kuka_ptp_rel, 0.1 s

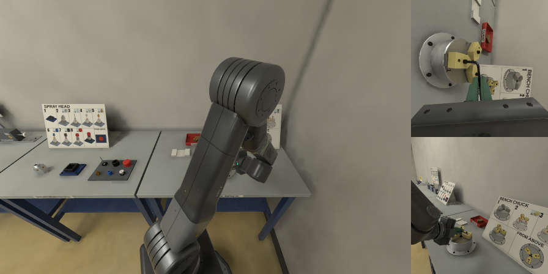R joints 75 36 102 82 57 -40, 339 -376 996, 87 -7 -48, 48 -4 88, 4. Torso joints 489. Base. Camera -91 -37 1543, 72 -32 -62, -40 -92 0

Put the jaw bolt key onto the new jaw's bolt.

PTP_REL {A1 0.16, A2 -0.69, A3 1.75, A4 2.63, A5 -1.93, A6 -0.67}
GRIP(0.0)
